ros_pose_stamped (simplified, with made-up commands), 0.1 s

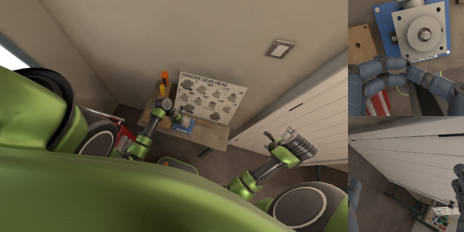R 436 -432 242, 66 -39 -64, 55 -33 77, 126, tips 0 -75 146, 12 74 147, -12 74 147. L 396 103 82, 11 -10 -99, -26 -96 7, 0, tips 0 8 130, 12 -8 131, -12 -6 130. Base. Head 20 66. Camera 88 20 918, 38 14 -91, 34 -94 0
right_pose: {position: {x: 0.4359, y: -0.4324, z: 0.2419}, orientation: {x: 0.788, y: 0.448, z: 0.208, w: 0.368}}
right_gripper: {position: 0.1261}
right_thumb: {thumb_x: 0.0000, thumb_y: -0.0749, thumb_z: 0.1456}
right_index: {index_x: 0.0115, index_y: 0.0737, index_z: 0.1467}
right_middle: {middle_x: -0.0115, middle_y: 0.0737, middle_z: 0.1467}
left_pose: {position: {x: 0.3964, y: 0.1027, z: 0.0825}, orientation: {x: 0.989, y: -0.130, z: 0.060, w: 0.041}}
left_gripper: {position: 0.0000}
left_thumb: {thumb_x: 0.0000, thumb_y: 0.0082, thumb_z: 0.1296}
left_index: {index_x: 0.0115, index_y: -0.0083, index_z: 0.1315}
left_middle: {middle_x: -0.0115, middle_y: -0.0056, middle_z: 0.1300}
base: {forward: 0.0000, left: 0.0000, turn_left: 0.000}
head: {pan: 0.350, tilt: 1.151}

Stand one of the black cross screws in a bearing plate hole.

right_pose: {position: {x: 0.4359, y: -0.4323, z: 0.2420}, orientation: {x: 0.788, y: 0.448, z: 0.208, w: 0.368}}
right_index: {index_x: 0.0115, index_y: 0.0736, index_z: 0.1468}
right_middle: {middle_x: -0.0115, middle_y: 0.0736, middle_z: 0.1468}
left_pose: {position: {x: 0.3976, y: 0.1017, z: 0.0808}, orientation: {x: 0.990, y: -0.130, z: 0.044, w: 0.030}}
left_thumb: {thumb_x: 0.0000, thumb_y: 0.0062, thumb_z: 0.1286}
left_index: {index_x: 0.0115, index_y: -0.0054, index_z: 0.1301}
left_middle: {middle_x: -0.0115, middle_y: -0.0055, middle_z: 0.1300}
base: {forward: 0.0001, left: 0.0000, turn_left: 0.000}
